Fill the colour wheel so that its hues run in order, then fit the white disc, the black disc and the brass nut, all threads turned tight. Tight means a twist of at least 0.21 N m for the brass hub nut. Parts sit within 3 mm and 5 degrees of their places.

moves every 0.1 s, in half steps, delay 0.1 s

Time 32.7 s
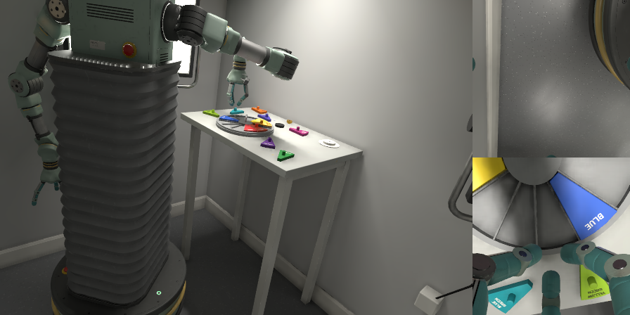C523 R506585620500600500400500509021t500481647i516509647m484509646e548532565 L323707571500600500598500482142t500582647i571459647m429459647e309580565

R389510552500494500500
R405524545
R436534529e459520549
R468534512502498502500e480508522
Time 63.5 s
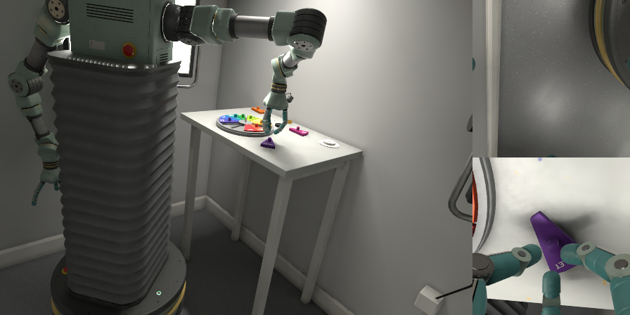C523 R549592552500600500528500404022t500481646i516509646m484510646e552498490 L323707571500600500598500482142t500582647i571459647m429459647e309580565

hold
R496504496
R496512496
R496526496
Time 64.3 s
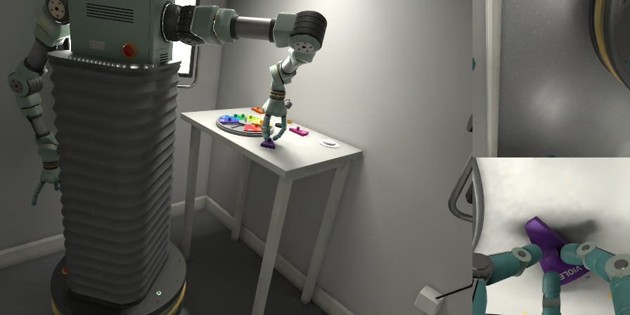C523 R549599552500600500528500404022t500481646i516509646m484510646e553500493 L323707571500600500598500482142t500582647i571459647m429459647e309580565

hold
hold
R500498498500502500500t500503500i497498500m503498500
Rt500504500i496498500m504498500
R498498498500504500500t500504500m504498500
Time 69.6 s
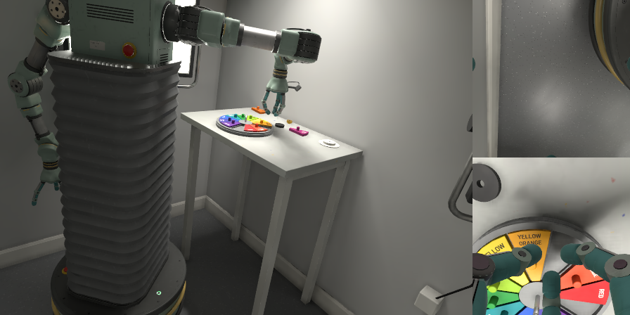C523 R560584597500600500459499409021t500481647i516509647m484510646e560511528 L323707571500600500598500482142t500582647i571459647m429459647e309580565

R630500524
R620510522e497506548
R604522521
R568532513
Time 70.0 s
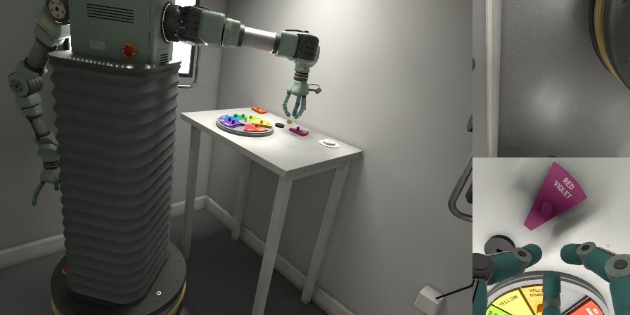C523 R584587602499600500459499409021t500481647i516509647m484510646e560513536 L323707571500600500598500482142t500582647i571459647m429459647e309580565

R534534506
R508524500
hold
hold
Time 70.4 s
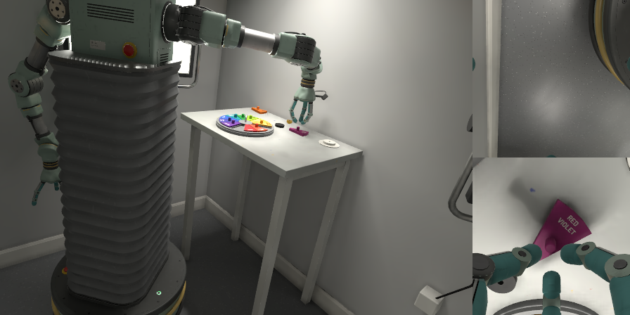C523 R586592602500600500459500409021t500481647i516509647m484510646e559515539 L323707571500600500598500482142t500582647i571459647m429459647e309580565

hold
R498504498
R498512500
R498526500
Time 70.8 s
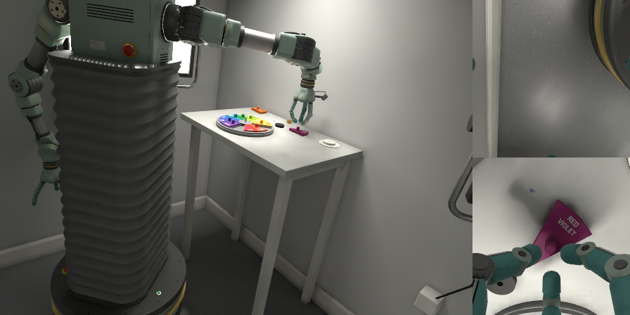C523 R586593602500600500459500409021t500481647i516509647m484510646e559515540 L323707571500600500598500482142t500582647i571459647m429459647e309580565

R498534500502500500500
R498532498
R498524498
hold
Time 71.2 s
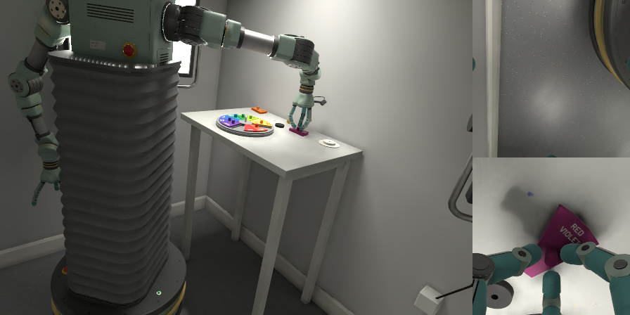C523 R586599602500600500459500409021t500481647i516509647m484510646e559518541 L323707571500600500598500482142t500582647i571459647m429459647e309580565

hold
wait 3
R498498498500502500500t500505500i496498500m504498500
R498498498500504500500
Rt500505500i496497500m504497500
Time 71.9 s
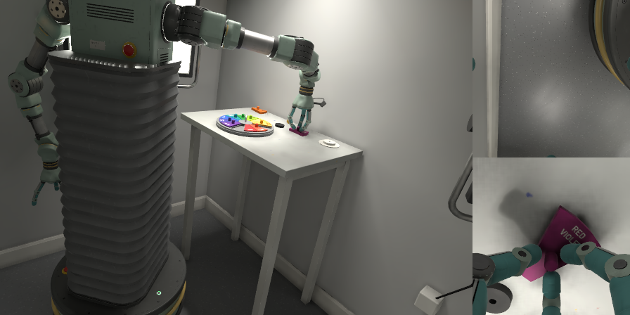C523 R586599602500600500459500409018t500483647i515509647m485509646e559518541 L323707571500600500598500482142t500582647i571459647m429459647e309580565

R496496500500504500500t500504500i496497500m504497500
R496494500t500503498i496498498m503498498
R498492498t500509496i489494494m510494494
R498484498t500513493i483491489m516490489
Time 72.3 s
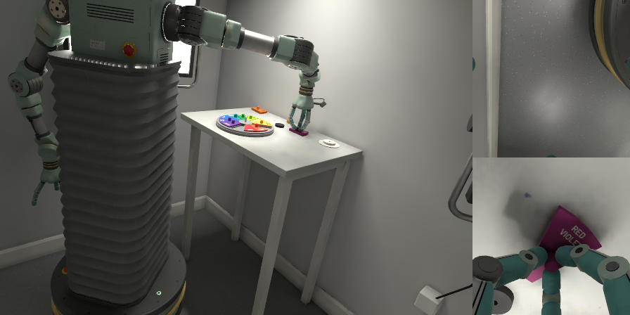C523 R586599602500600500457500410010t500487646i511506646m488507646e559518541 L323707571500600500598500482142t500582647i571459647m429459647e309580565

R498470498t500513493i483490489m517490490
R496442498t500513493i483490489m517490489
R490418496
R464410488
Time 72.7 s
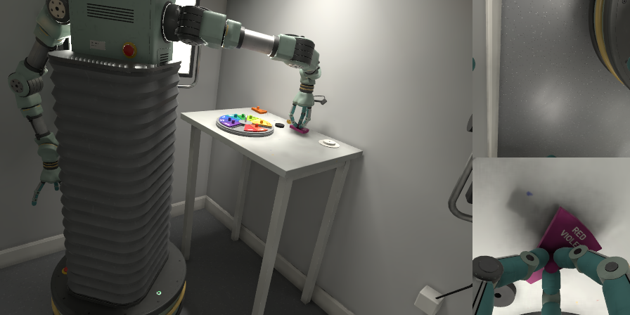C523 R586593602500600500457500410007t500489645i510506645m489506645e559515539 L323707571500600500598500482142t500582647i571459647m429459647e309580565

R434420477
R404448469500510500500
R387472464500522500500
R379490462500544500500
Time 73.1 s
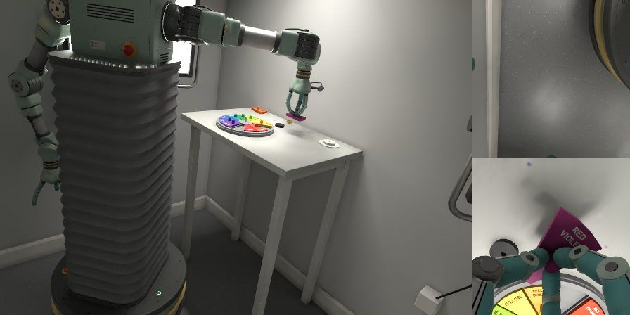C523 R575581599501600501454501411007t500489645i510505645m489506645e560511529 L323707571500600500598500482142t500582647i571459647m429459647e309580565

R377496460500562500500
R375500460500576502500
R375498460500580502500
R375498460500580502500
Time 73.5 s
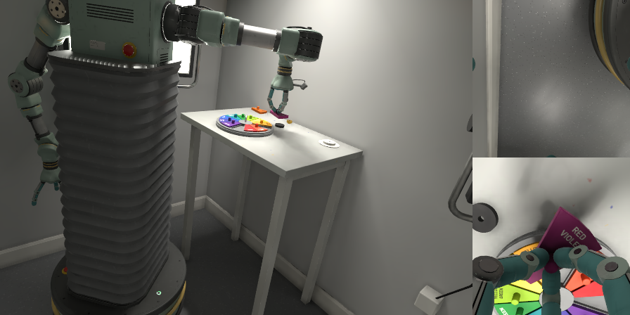C523 R553581592501600501425501434007t500489645i510505645m489506645e560510522 L323707571500600500598500482142t500582647i571459647m429459647e309580565

R377498460500580502500i484491490m516491490
R377500460500580502500
R381508462500578502500
R402528467500572502500
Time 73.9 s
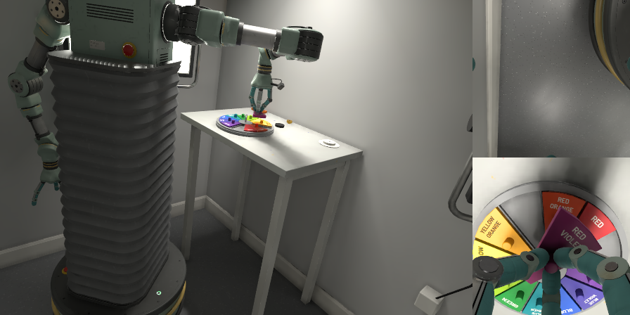C523 R529581585501600501402501482007t500489645i510506645m489506645e560510523 L323707571500600500598500482142t500582647i571459647m429459647e309580565

R428550475500562502500
R458554487500544500500
R482544492500524500500
R496524498
